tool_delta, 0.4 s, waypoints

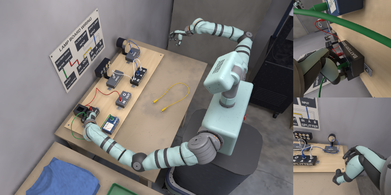R 164 1036 1156, -44 82 -36, -63 0 77, 24, tips 13 14 90, 14 64 91, 5 37 62. L -360 1181 702, -75 51 42, -47 4 -88, 1, tips 12 -30 89, 15 -49 92, 5 -38 53. Base. Camera 2120, 0 82 58, 100 0 0

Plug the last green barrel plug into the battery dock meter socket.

R502502501500500500499t500500500i500500500m500500500 L507501505500501501499t507475480i508528474m500500500 B500500500
